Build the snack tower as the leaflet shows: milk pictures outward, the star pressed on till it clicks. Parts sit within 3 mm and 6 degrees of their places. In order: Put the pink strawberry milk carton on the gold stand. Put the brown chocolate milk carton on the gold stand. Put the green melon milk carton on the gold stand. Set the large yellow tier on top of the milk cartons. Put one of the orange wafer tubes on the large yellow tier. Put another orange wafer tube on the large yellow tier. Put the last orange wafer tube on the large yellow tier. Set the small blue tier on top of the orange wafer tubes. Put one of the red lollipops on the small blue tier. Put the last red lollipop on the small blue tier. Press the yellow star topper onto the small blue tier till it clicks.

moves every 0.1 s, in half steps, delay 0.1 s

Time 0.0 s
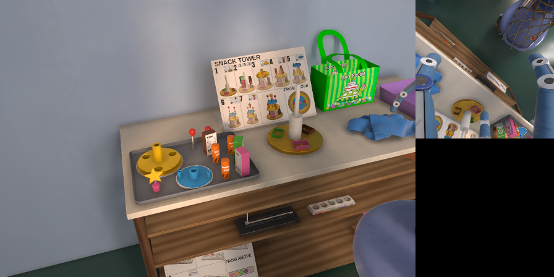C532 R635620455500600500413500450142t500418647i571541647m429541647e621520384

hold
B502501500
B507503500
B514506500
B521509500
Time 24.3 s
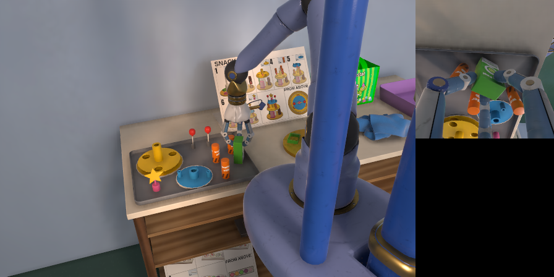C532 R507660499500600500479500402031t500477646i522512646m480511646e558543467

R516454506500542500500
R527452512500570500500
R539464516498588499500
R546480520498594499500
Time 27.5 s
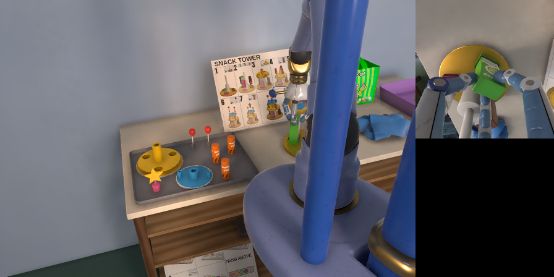C532 R561656521500600500540500592031t500478646i522513646m480512646e559538461

hold
hold
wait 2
R500502500t500503499i492497497m508497497
Rt500499500i499500500m501500500
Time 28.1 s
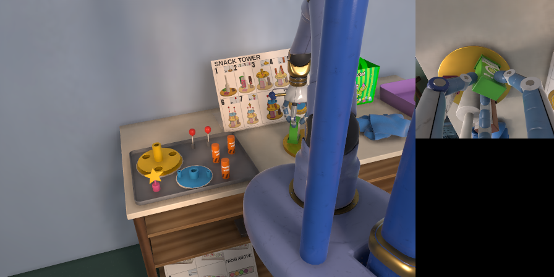C532 R561658521500600500540500592031t500479645i522513646m480512646e559539462

R499502502i501500500m499500500
Rt500499500i501501500m499501500
Rt500498500i502501500m499502500
R500496500t500497500i502502500m498502500
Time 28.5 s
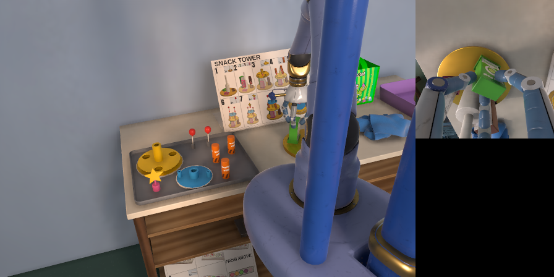C532 R561658521500600500540500592035t500476646i524513646m478512647e559539462

R500476500t500492500i506504500m493505500
R494454498t500493500i505503500
R467452493t500494501i503502500m495502500
R434462489
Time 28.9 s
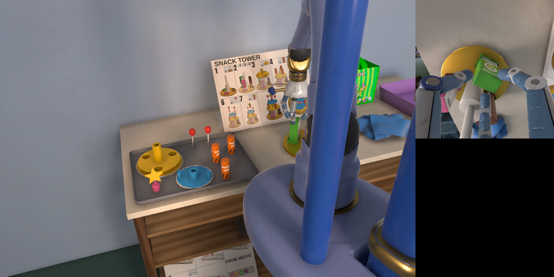C532 R560652521500600500540500592048t500469646i529517646m472517647e559536460

R402476484
R382488480
R372498480500502500500
R370504479
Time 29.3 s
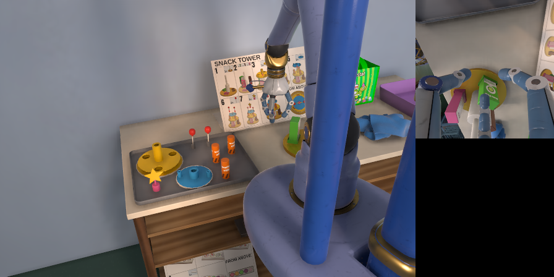C532 R538647517500600500540500592050t500467647i529517646m471516647e549533455

R370508479
R370508479
R370510479500502500500
R370510479e444520506
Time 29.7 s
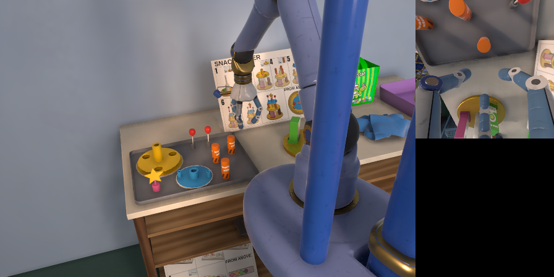C532 R510649512501600500541500591050t500467647i529517646m471516647e536534455

R372510480
R373508481
R370508479
R371508477502502501500
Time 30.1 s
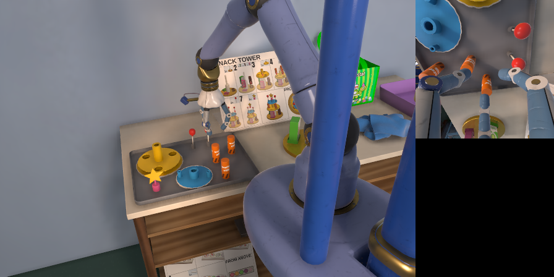C532 R482651508501600500541500591050t500467647i529517646m471516647e523539456

R372508480
R372508480
R372508480
R376506481
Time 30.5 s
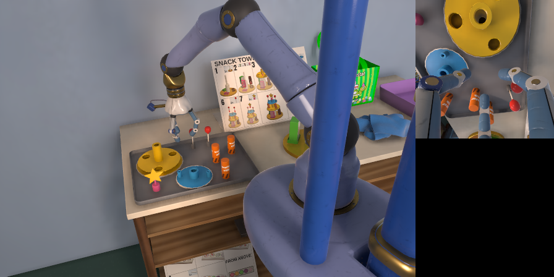C532 R454653503501600500542499591050t500467647i529517646m471516647e508548455

R399504484
R431504490
R465502495
hold
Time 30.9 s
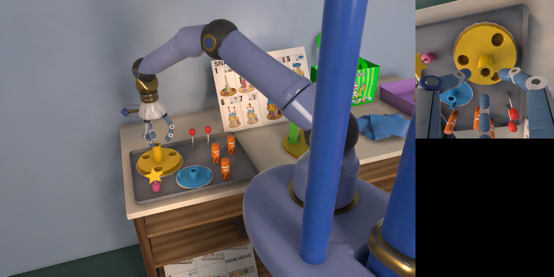C532 R435654500501600500542499591050t500467647i529517646m471516647e495560454

hold
R502498501
R500502503500502500500t500503500i498499500m503499500
R497520503499502502500t500506500i496498500m505498500
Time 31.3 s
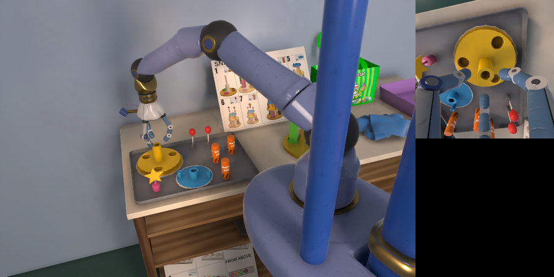C532 R434654500501600501542499591050t500467647i529517646m471516647e494561454

R497538503
R499542504t500506500i496498500m505497500
R502536501t500506500i496497500m505497500
R500524500t500506500m505497500
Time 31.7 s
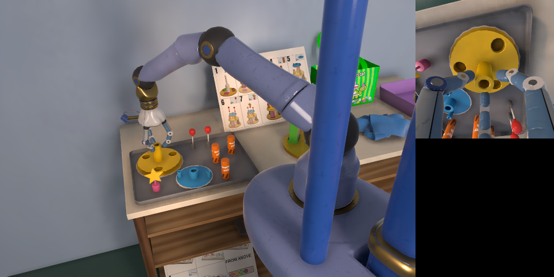C532 R434661501500600500543500590038t500474647i525515646m477514647e493565455

R500512500t500503500i496497500m505497500
Rt500500499i496498500m505497499
R502502501i496498500m502498499
Ri496498500m500500499
